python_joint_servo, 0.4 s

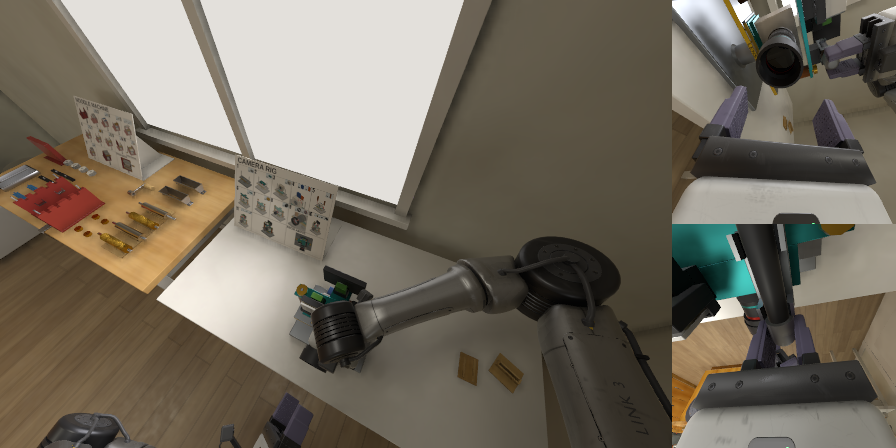R joints 87 12 -105 125 -102 79 131, 309 22 224, 0 0 -100, -28 -96 0, 26. L joints 7 44 -100 130 -89 -77 -26, 191 94 140, 94 -34 -4, -14 -48 87, 82. Torso joints 456. Base. Camera 233 12 777, 59 9 -80, 16 -99 0
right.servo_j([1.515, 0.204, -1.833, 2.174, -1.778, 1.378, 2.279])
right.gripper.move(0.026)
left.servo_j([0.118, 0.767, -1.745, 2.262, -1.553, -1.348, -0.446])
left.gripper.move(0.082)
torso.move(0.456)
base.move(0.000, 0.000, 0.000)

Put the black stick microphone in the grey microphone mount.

right.servo_j([1.512, 0.205, -1.833, 2.169, -1.772, 1.377, 2.273])
right.gripper.move(0.041)
